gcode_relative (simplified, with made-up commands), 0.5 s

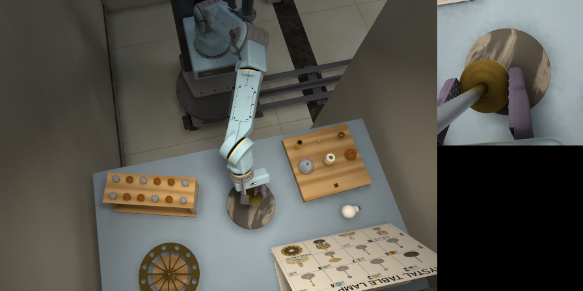R 807 -39 919, 58 5 -81, 9 -100 0, 51. Base. Camera 996 -148 1947, -35 6 -94, 21 98 -2

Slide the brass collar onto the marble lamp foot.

G91 G1 X-0.2 Y-0.2 Z-82.4 A0.0 B0.0 C0.0 S41.4
